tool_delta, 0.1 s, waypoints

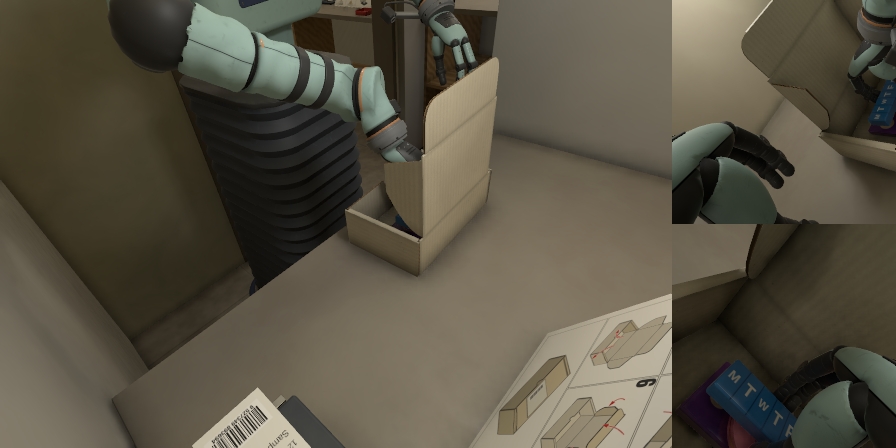R 92 405 523, 0 100 0, 75 0 -66, 38, tips 13 14 105, 17 65 106, 4 64 105. L 180 278 717, 7 98 -16, -40 17 90, 40, tips 13 -13 105, 18 -66 105, 3 -65 105. Base. Camera 1286, -8 63 77, 99 12 0

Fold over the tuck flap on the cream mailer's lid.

R500499491500500499501t500499500i500500500m500500500 L500500500500500500501t500500500i500499500m500500500 B500500500
